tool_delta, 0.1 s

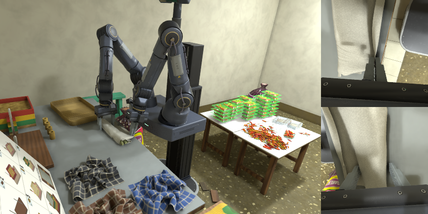R -252 595 1094, 0 100 0, -78 0 -62, 64. L -103 587 1021, -21 96 -18, 74 28 61, 2. Base. Camera 1390, 3 39 92, 100 -7 0

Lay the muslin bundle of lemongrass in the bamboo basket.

R500500499500500500498 L500500500500500500501 B500500500
